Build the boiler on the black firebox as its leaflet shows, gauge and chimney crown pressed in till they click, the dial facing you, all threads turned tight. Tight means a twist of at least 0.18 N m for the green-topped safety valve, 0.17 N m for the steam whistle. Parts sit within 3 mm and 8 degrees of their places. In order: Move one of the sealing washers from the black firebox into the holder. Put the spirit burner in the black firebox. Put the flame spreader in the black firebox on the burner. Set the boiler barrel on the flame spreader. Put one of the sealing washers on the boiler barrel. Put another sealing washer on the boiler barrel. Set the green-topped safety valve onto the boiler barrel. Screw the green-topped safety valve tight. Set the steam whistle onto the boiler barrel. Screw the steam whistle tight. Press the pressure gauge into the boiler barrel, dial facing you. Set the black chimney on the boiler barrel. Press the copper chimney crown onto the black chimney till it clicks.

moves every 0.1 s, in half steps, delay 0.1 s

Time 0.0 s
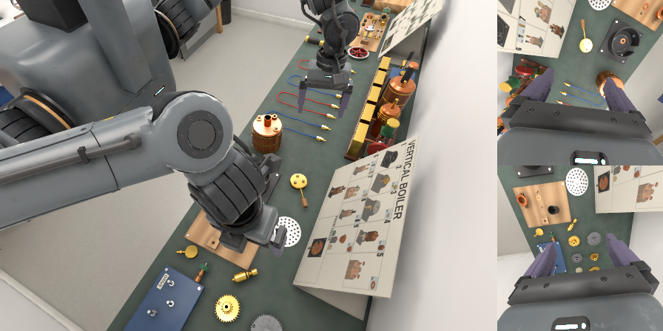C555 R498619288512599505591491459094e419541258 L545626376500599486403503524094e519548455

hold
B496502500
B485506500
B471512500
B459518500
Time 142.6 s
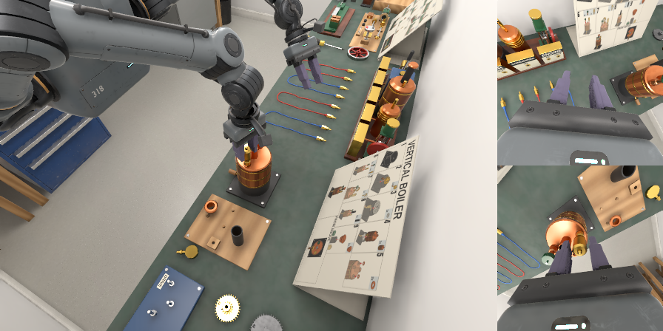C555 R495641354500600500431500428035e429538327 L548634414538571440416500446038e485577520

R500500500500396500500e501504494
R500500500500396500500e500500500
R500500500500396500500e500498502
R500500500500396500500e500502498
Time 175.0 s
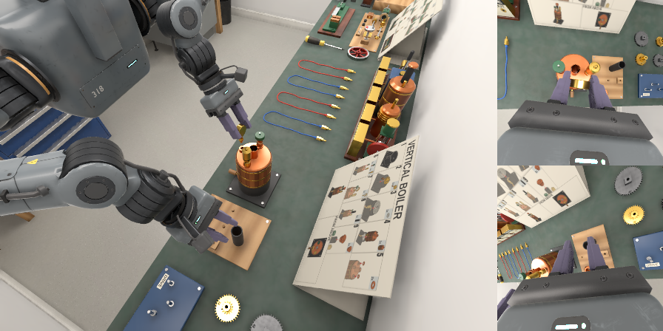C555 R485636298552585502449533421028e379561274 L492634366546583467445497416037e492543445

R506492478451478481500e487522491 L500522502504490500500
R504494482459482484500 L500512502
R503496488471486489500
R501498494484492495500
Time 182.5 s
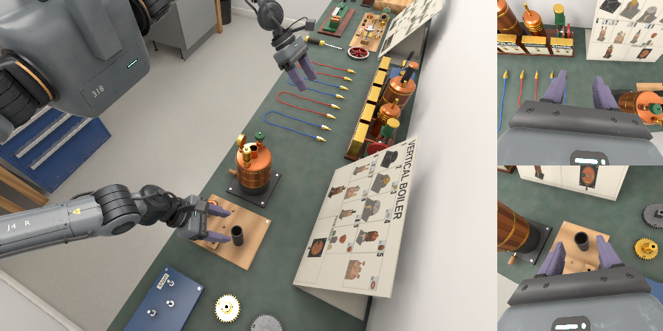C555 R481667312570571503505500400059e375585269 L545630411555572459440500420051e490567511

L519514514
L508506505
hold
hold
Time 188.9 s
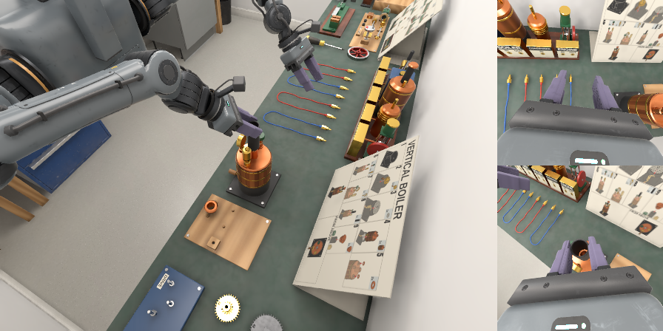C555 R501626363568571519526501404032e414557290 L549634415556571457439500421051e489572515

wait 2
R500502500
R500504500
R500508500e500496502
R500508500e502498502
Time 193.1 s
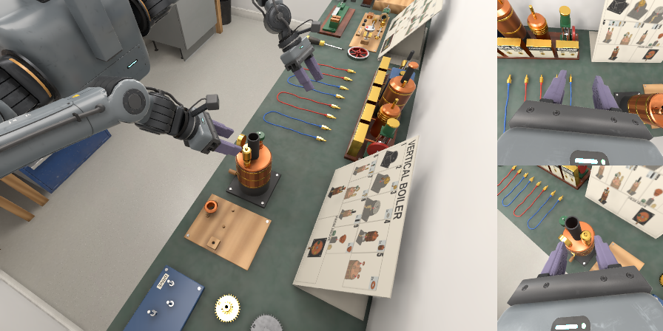C555 R485631354565572524535500406059e396562279 L549633415556571457439500421051e488572515

R449548461500484504500
R453556464500484502500e436542478
R457560466498486502500
R463566470498486504500
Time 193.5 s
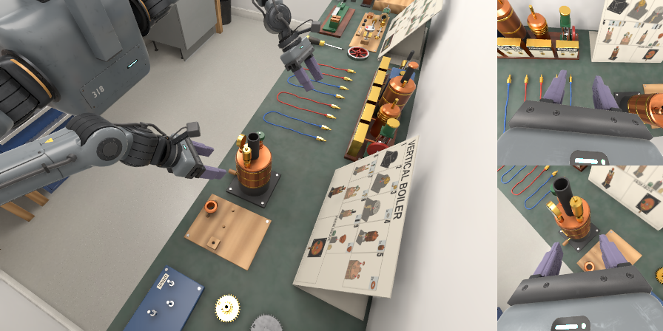C555 R474641345560573531546500411070e380572272 L549633415556571457439500421051e488572515

R466572475498484504500
R472574479500484502500
R475576484500484502500
R479578486498486502500
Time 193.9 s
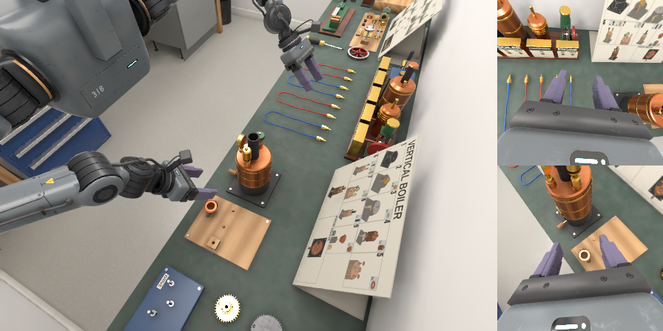C555 R466656339555575537556500417070e371581269 L549634415556571457439500421051e489572515

R483576488498486504500e506522499
R487572491498486504500
R493556493498490502500
R494538497500494500500e502526500 Le500498500
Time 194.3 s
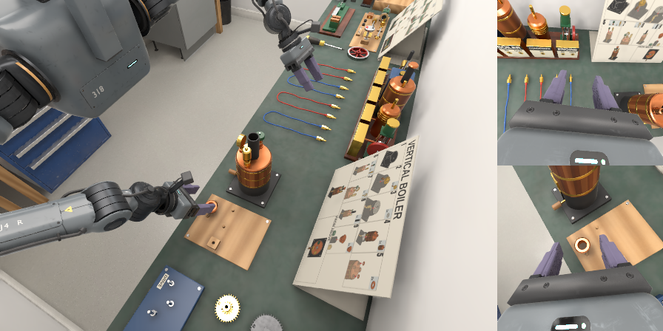C555 R462673336549576542565500424070e372587269 L549634415556571457439500421051e488572515

R496522498500496500500e496520500
Re498508500
hold
R500500500
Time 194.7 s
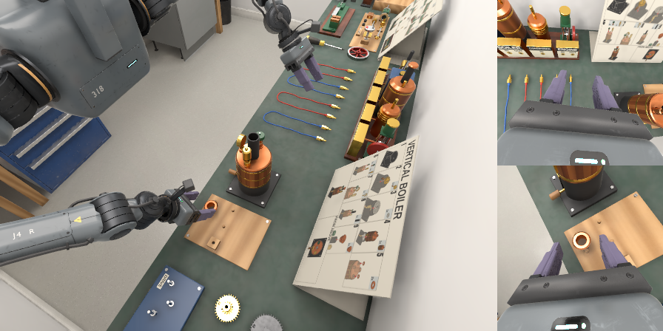C555 R461679336547577544568500426070e372591269 L549634415556571457439500421051e489572515

hold
R502504502
R506512505
R511522509
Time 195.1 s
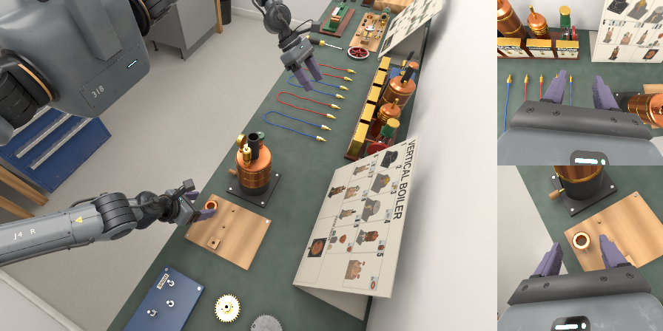C555 R462680336547577543568500426070e373591269 L549634415556571457439500421051e489572515

R517532514
R517536516
R515532513
R511524511
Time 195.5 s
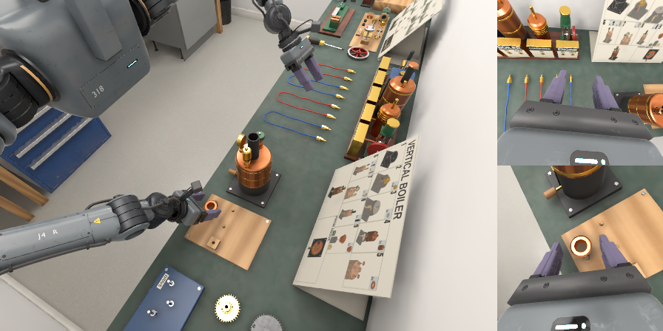C555 R465687339547577544568500426070e379595270 L549634415556571457439500421051e489572515

R507514507
R504506502
hold
hold
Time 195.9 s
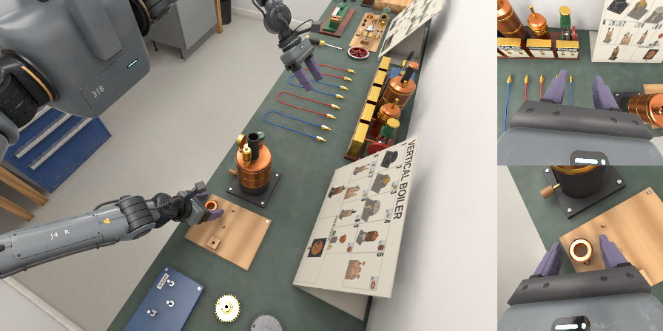C555 R467689340547577543568500426070e382597270 L549634415556571457439500421051e489572515

hold
R500500500500500500460
R500500500500500500460
R500500500500500500460
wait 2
R500500500500500500460
R500500500500500500460
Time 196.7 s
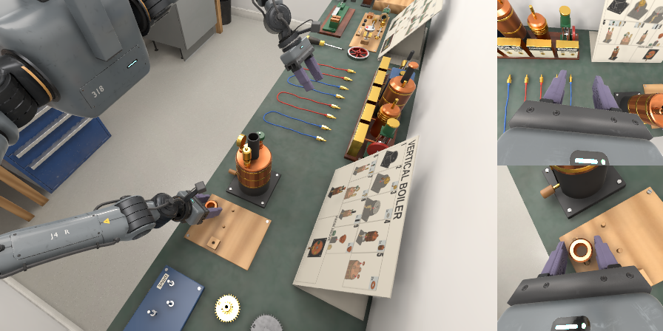C555 R466690340547577543568500426044e382597270 L549634415556571457439500421051e488572515

R500500500500500500490
R500500500500500500490
R500500500500500500490
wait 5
R500490500
R500480500
R502460500
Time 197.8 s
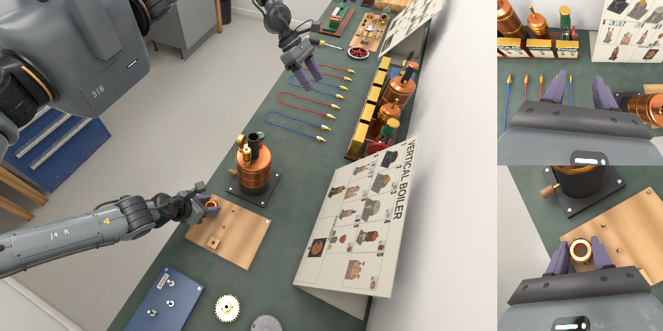C555 R466689340547577543568500426042e382596270 L549634415556571457439500421051e489572515

R504438502
R508422505
R511414507500502500500e494456499 Le500500500
R513410509e498450500
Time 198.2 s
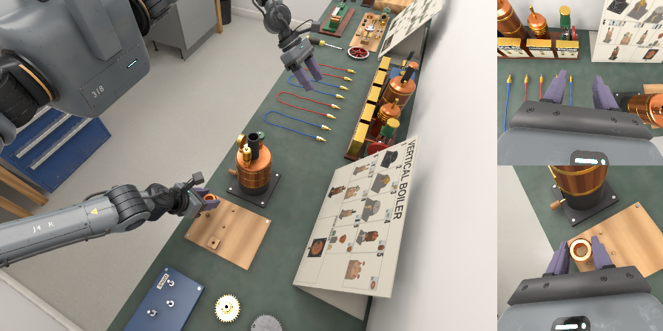C555 R467676341547577543568500426042e379591270 L549634415556571457439500421051e488572515

R517408512
R523408514500502500500
R526410518
R532414523
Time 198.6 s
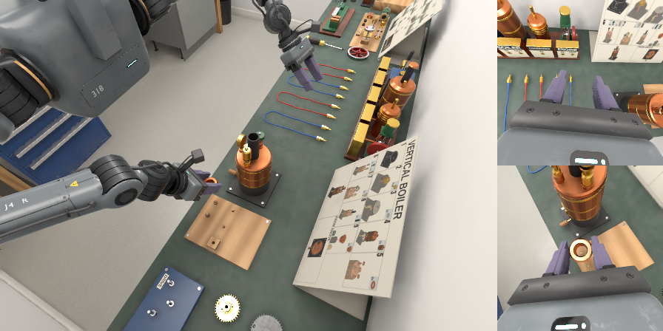C555 R471656343548577543566500425042e380581270 L549634415556571457439500421051e489572515

R538416526e535452515
R543420530500502500500e542450520
R549426533e550456525
R555436539e558460529
